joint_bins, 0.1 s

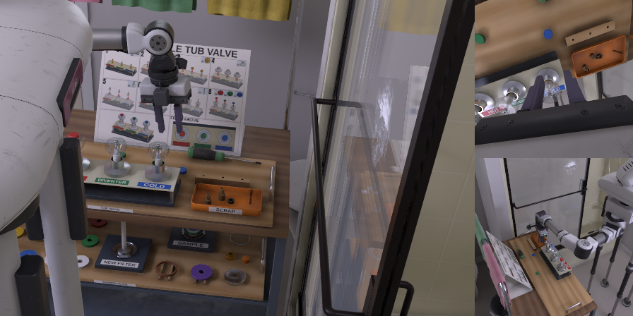R joints -16 99 84 106 78 86 -77, 611 -323 1018, -3 -12 -99, -24 -96 12, 34. Torso joints 670. Base. Camera -644 -339 1700, 85 -10 -52, -8 -99 7

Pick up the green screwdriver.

130 121 128 120 133 123 167 84 128 128 128 128
